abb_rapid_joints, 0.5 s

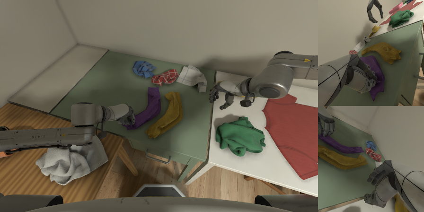R joints 71 86 -87 121 -111 33 -150, 503 -263 903, 0 0 -100, 84 54 0, 34, tips 14 26 134, 25 76 136, 7 76 135, -12 76 131. L joints 34 66 -74 134 16 -39 46, 463 143 806, 9 -11 -99, -63 76 -14, 0, tips 18 -49 132, 27 -60 137, 6 -55 135, -11 -58 132. Torso joints 701. Base. Head 0 53. Camera 128 0 1390, 59 0 -80, 0 -100 0
T_ROB_R: MoveAbsJ [71.2,86.2,-87.0,121.0,-111.2,33.0,-150.2], vmax, fine, tool0;
T_ROB_R: g_MoveTo 34.0;
T_ROB_R: Set_thumb [14.5,25.7,134.1];
T_ROB_R: Set_index [25.0,75.8,135.7];
T_ROB_R: Set_middle [6.7,76.1,135.5];
T_ROB_R: Set_ring [-11.6,76.3,131.2];
T_ROB_L: MoveAbsJ [34.0,65.9,-74.4,134.1,16.1,-39.3,46.2], vmax, fine, tool0;
T_ROB_L: g_MoveTo 0.0;
T_ROB_L: Set_thumb [18.5,-48.9,132.0];
T_ROB_L: Set_index [27.2,-59.5,136.8];
T_ROB_L: Set_middle [6.1,-55.0,134.8];
T_ROB_L: Set_ring [-11.4,-58.3,131.6];
Set_torso [700.5];
Set_base [0.0,0.0,0.0];
Set_head [0.0,53.3];

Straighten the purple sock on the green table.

T_ROB_R: g_MoveTo 34.2;
T_ROB_R: Set_thumb [14.3,25.8,134.1];
T_ROB_R: Set_index [24.8,76.2,135.8];
T_ROB_R: Set_middle [6.6,76.6,135.8];
T_ROB_R: Set_ring [-11.6,76.4,131.2];
T_ROB_L: MoveAbsJ [33.1,67.1,-74.2,134.8,15.7,-38.7,46.2], vmax, fine, tool0;
T_ROB_L: g_MoveTo 32.8;
T_ROB_L: Set_thumb [14.6,-26.2,133.7];
T_ROB_L: Set_index [25.2,-75.0,134.9];
T_ROB_L: Set_middle [6.3,-76.0,134.7];
T_ROB_L: Set_ring [-11.4,-75.3,131.5];
Set_base [0.1,0.0,0.0];
Set_head [0.1,53.4];
